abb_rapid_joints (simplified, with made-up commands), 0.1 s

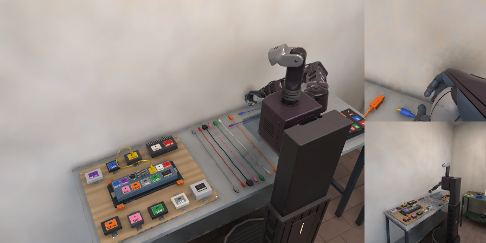R joints 79 48 -125 77 42 3 96, 569 -200 67, 3 56 -83, 100 -5 0, 8, tips 15 25 91, 15 54 92, 5 37 62, -8 34 55, -18 33 50. Torso joints 771. Base. Camera -704 766 1311, 70 -30 -65, -44 -90 -6
MoveAbsJ [79.3,48.2,-124.6,77.3,42.1,3.1,96.3], v10, fine, tool0;
g_MoveTo 8.2;
Set_thumb [14.9,24.8,90.8];
Set_index [14.8,54.4,91.8];
Set_middle [5.5,36.8,61.9];
Set_ring [-8.5,33.7,55.3];
Set_little [-18.1,32.9,49.8];
Set_torso [771.1];
Set_base [0.0,0.0,0.0];

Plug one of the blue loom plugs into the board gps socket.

MoveAbsJ [72.9,45.9,-120.8,71.2,41.5,5.1,94.8], v300, fine, tool0;
g_MoveTo 8.1;
Set_thumb [15.0,24.7,90.8];
Set_middle [5.5,36.8,62.0];
Set_ring [-8.5,33.7,55.6];
Set_little [-18.0,32.9,49.8];
Set_base [0.0,0.2,0.0];
